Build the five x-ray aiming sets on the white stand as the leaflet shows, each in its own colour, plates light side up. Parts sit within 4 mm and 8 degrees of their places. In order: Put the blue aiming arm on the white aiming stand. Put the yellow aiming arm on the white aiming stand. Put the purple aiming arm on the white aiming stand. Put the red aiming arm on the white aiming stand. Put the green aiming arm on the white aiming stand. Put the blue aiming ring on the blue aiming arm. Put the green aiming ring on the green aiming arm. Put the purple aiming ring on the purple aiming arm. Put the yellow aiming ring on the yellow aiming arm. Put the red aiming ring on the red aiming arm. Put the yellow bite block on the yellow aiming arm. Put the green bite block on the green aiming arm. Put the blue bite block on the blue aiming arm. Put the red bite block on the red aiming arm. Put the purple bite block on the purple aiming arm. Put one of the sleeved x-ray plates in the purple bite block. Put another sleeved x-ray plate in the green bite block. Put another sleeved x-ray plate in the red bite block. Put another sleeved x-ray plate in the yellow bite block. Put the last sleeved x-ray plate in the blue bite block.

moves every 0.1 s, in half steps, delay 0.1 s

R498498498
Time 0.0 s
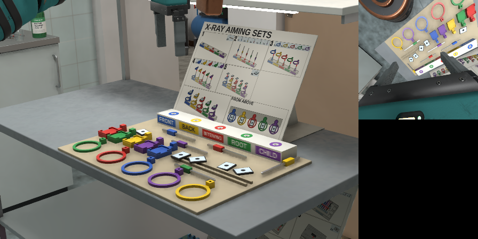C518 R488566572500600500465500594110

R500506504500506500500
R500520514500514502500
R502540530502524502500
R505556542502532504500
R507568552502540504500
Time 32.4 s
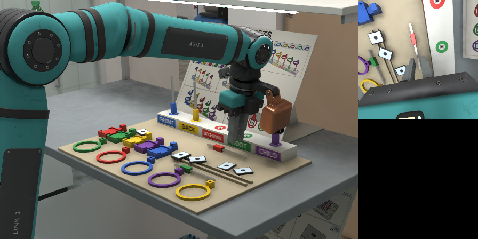C518 R522627590482597519575501566017

R486504504
R492500502510502506500
hold
R498498498
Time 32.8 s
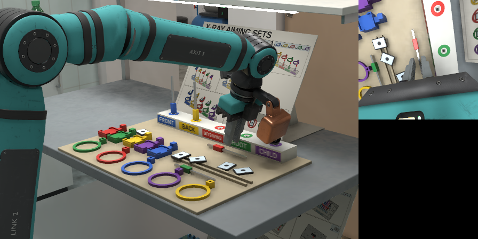C518 R521627591479595524576500565017

hold
hold
R500512496
R500528496
R500538496
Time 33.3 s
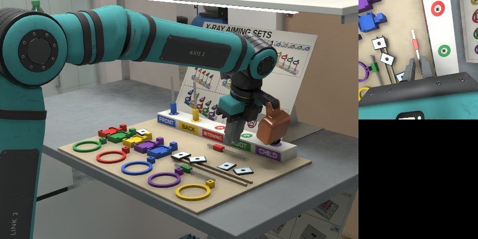C518 R521629590479595525576500565017

R500538498
R498526498
hold
hold
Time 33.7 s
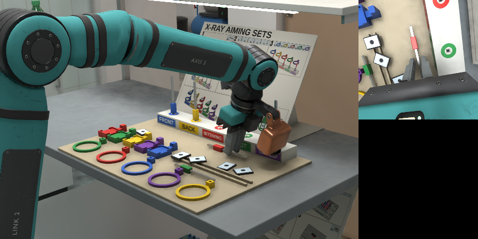C518 R521634590479595525576500565017

R498498498500498500483
hold
hold
hold
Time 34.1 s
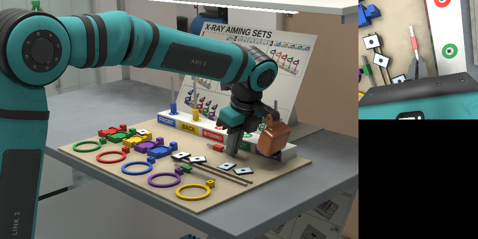C518 R521634590478595524575500566004

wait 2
R500484498
R500470498500500498500
R504458498496498488500
R510456496492494476500
R516458494485490466500
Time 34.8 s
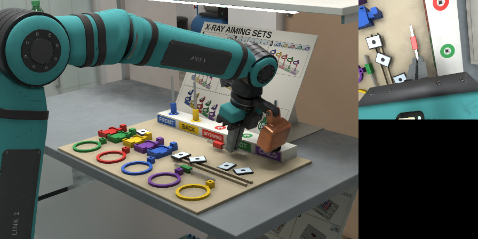C518 R522630590482596522574498567004

R520458494483486458500
R520458494481484454500
R520460494481484452500
R520462494483484452500
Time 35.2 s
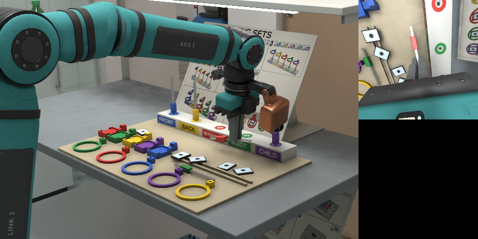C518 R525624590504599512567489573004

R522466496483484452500
R520466496485482452500
R518468498487480452500
R514468500489480452500
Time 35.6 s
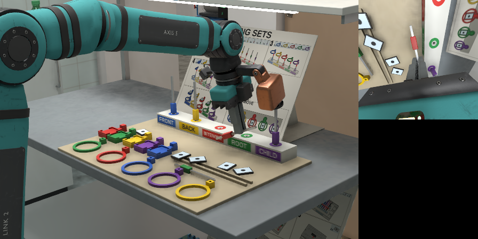C518 R528619589528596505556480580004

R512470502489478452500
R508472504491476452500
R506472506491474452500
R500474508493472454500
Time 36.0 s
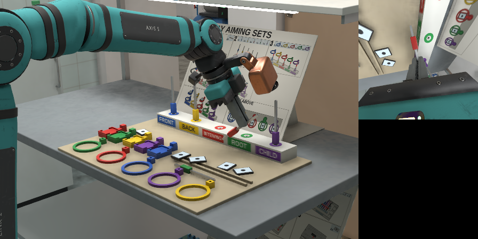C518 R530615590548588504541473587004

R498472510493472456500
R494474516495470458500
R490474520495468458500
R486472524495466460500
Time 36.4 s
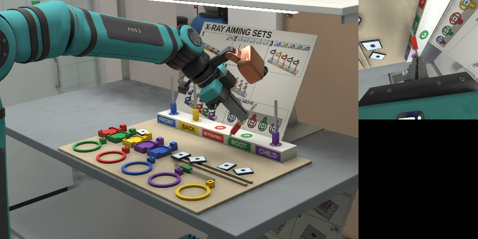C518 R530611592567574509520470593004

R482474528495464460500
R481474534495462462500
R477476540495460464500
R475480546493460466500
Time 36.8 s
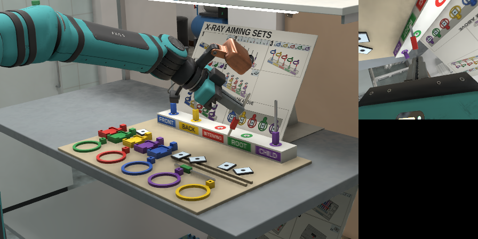C518 R528608597578559521495471596004

R473482550493458466500
R471486554491458468500
R469490557491458468500
R469492559490458470500
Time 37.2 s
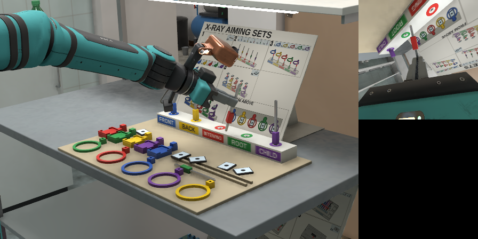C518 R524605605581546537470479593004

R469494559490456472500
R469494557490458474500
R471494552490460476500
R475494542492466480500
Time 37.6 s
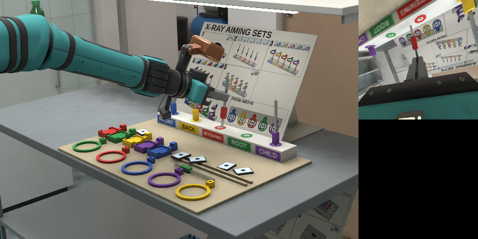C518 R519605616576535554445493583004

R481494532492472484500
R486494520
hold
hold
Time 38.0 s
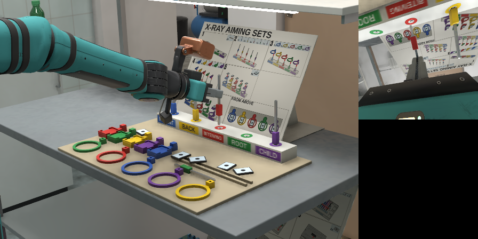C518 R517604620572533561435500576004

hold
hold
R504502500
R506508504500498498500
R508516504
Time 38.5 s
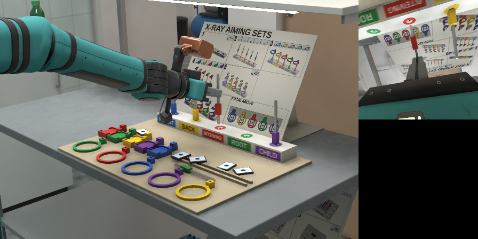C518 R517604621572533562435500576004

R504522502
R502530498
R500536498
R498534498
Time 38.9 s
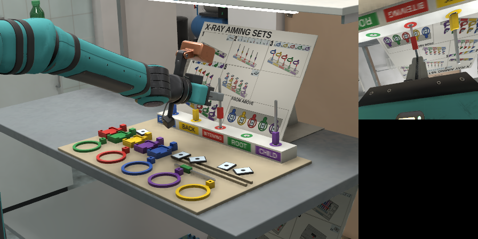C518 R518609621571532562434500575004

R498526498
R498514498
hold
hold
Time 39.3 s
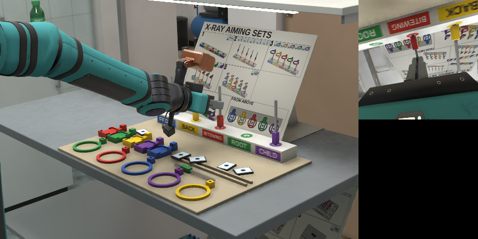C518 R517613622571532562434500575004

hold
hold
R500498498500500500516
hold
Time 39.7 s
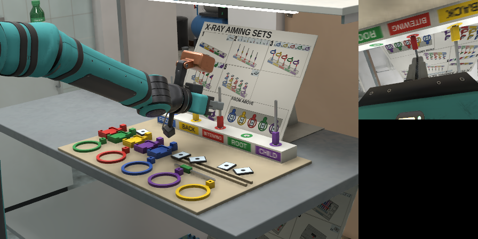C518 R517613622571532562434501575016

hold
hold
hold
hold
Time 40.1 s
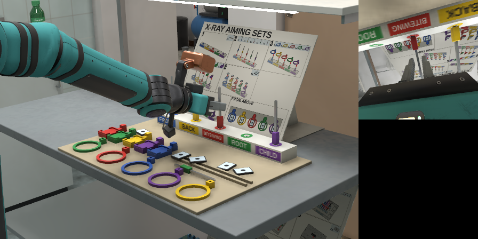C518 R518613622571532562434501575020

R482498482494498502500
R463498467488496502500
R449498453482492502500
R447498451478490502500
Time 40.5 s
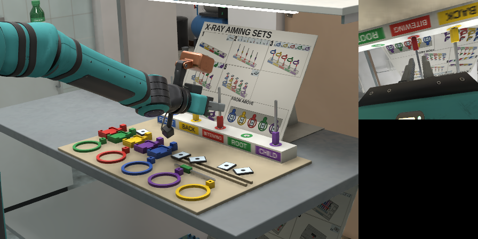C518 R514613618570536562433504574020

R453502455476486502500
R457506459474484502500
R459508461472482500500
R461508463472482500500
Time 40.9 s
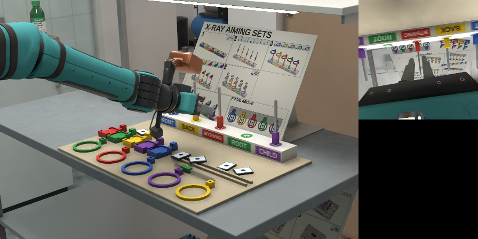C518 R507614612566544562428511569020

R461510465472480500500
R463512465474480500500
R467514465474478500500
R469512462472476502500
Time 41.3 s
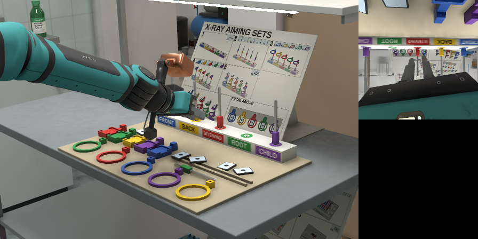C518 R502616607559553561421521558020

R473512460472472502500
R475512458472470504500
R479510456474466506500
R483510454476462508497
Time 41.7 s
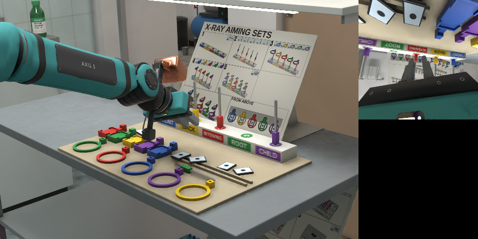C518 R497619600548564560413528540020

R487510450478458508500
R491510448480456510500
R493508446480454510500
R497508444482452512500
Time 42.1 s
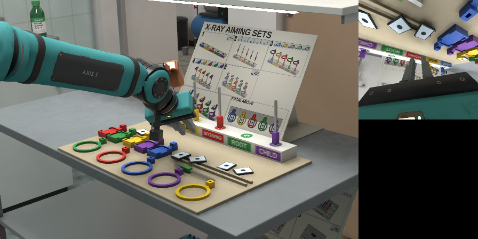C518 R496621592531573561405526517017

R501508440484450512500
R503510438486450514500
R507512434488450514500
R507512432488450514500
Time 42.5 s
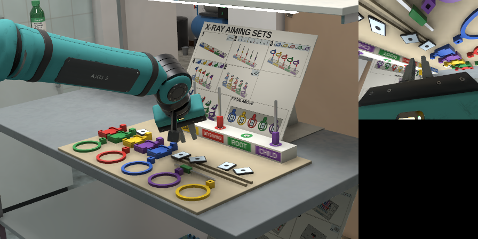C518 R496622584512579560403521492017

R511512430490448514500
R511510430490448516500
R511512432490450516500
R511512434490452516500
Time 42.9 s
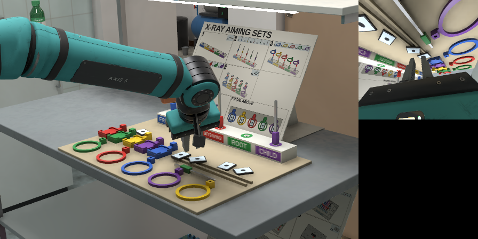C518 R498624573489582557407512465017

R511510436490454514500
R511510440492456514500
R509506450492464512500
R507506460494472510500
